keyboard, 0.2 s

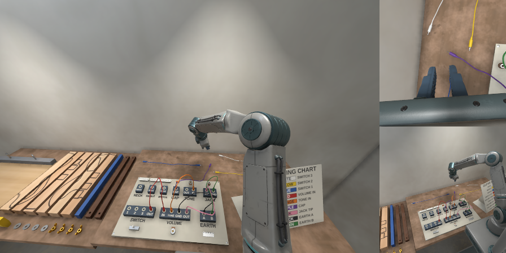R 113 537 629, 35 88 32, 13 29 -95, 21. Base. Camera 769, 0 53 85, 100 0 0

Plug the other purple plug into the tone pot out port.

> d4 f21 w2 k2 q8 l1
